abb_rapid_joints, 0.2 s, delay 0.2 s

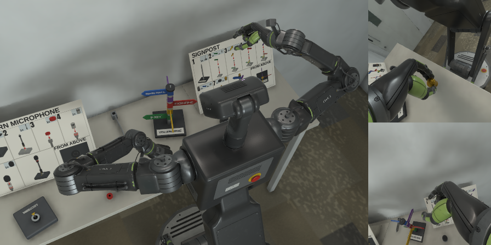R joints 91 79 -40 133 -89 79 -79, 381 -221 498, 33 70 -64, 90 -43 0, 26, tips 15 18 124, 15 76 126, 6 43 74, -10 40 66, -21 39 60. L joints 64 62 -97 131 92 -52 -58, 227 142 66, 0 1 -100, 45 89 1, 20, tips 15 -28 124, 23 -62 125, 6 -63 125, -10 -41 57, -21 -40 52. Torso joints 460. Base. Camera -491 480 1590, 48 -28 -83, -44 -90 5
T_ROB_R: MoveAbsJ [90.8,79.4,-39.6,132.7,-89.1,78.5,-79.3], vmax, fine, tool0;
T_ROB_R: g_MoveTo 26.2;
T_ROB_R: Set_thumb [15.1,18.0,124.3];
T_ROB_R: Set_index [15.0,75.5,125.7];
T_ROB_R: Set_middle [5.9,43.1,74.1];
T_ROB_R: Set_ring [-9.7,40.0,65.8];
T_ROB_R: Set_little [-21.4,39.3,59.6];
T_ROB_L: MoveAbsJ [64.1,62.3,-97.2,130.6,92.2,-52.3,-58.4], vmax, fine, tool0;
T_ROB_L: g_MoveTo 20.1;
T_ROB_L: Set_thumb [15.3,-27.5,124.1];
T_ROB_L: Set_index [23.4,-62.4,125.3];
T_ROB_L: Set_middle [6.3,-62.8,125.4];
T_ROB_L: Set_ring [-9.6,-41.0,57.3];
T_ROB_L: Set_little [-21.4,-40.1,52.1];
Set_torso [459.8];
Set_base [0.0,0.0,0.0];

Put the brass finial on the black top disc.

T_ROB_R: g_MoveTo 26.1;
T_ROB_R: Set_thumb [15.2,17.7,124.3];
T_ROB_R: Set_index [14.9,75.9,125.7];
T_ROB_R: Set_middle [5.8,43.3,74.1];
T_ROB_R: Set_ring [-9.7,39.9,65.8];
T_ROB_R: Set_little [-21.2,39.4,59.7];
T_ROB_L: MoveAbsJ [74.6,59.6,-87.4,129.6,100.2,-57.2,-38.9], vmax, fine, tool0;
T_ROB_L: g_MoveTo 5.1;
T_ROB_L: Set_thumb [16.6,-43.7,118.9];
T_ROB_L: Set_index [22.6,-53.8,123.3];
T_ROB_L: Set_middle [5.9,-54.2,122.1];
T_ROB_L: Set_ring [-10.6,-42.0,56.4];
T_ROB_L: Set_little [-21.4,-41.0,51.1];
Set_base [0.0,0.1,0.0];
